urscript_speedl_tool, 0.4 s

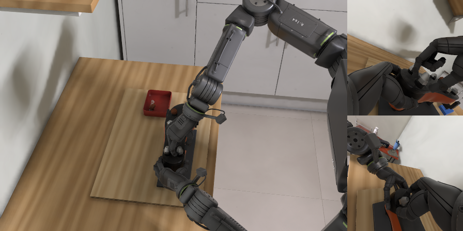R 19 966 887, 2 100 2, -84 2 -55, 15, tips 12 20 104, 13 59 105, 6 37 59, -8 34 52, -18 33 47. L -1 1011 883, 14 26 96, 99 0 -15, 59, tips 13 -5 105, 17 -77 105, 3 -76 105, -11 -74 102, -23 -73 92. Base. Camera 1118, 0 68 73, 100 0 0

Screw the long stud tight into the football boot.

speedl(in_tool([-0.001, 0.003, 0.000, -0.02, -0.02, -1.39]), a=5) # right
rq_move(208) # right
set_thumb([0.000, 0.000, 0.000]) # right
set_index([0.000, 0.000, 0.000]) # right
set_middle([0.000, 0.000, 0.005]) # right
set_ring([0.000, 0.001, 0.002]) # right
set_little([0.000, 0.000, 0.000]) # right
speedl(in_tool([0.000, 0.000, -0.001, 0.00, 0.00, 0.00]), a=5) # left
rq_move(115) # left
set_thumb([0.000, 0.000, 0.000]) # left
set_index([0.000, 0.000, 0.000]) # left
set_middle([0.000, 0.000, 0.000]) # left
set_ring([0.000, 0.000, 0.000]) # left
set_little([0.000, 0.000, 0.000]) # left
set_base([0.000, 0.000, 0.000])
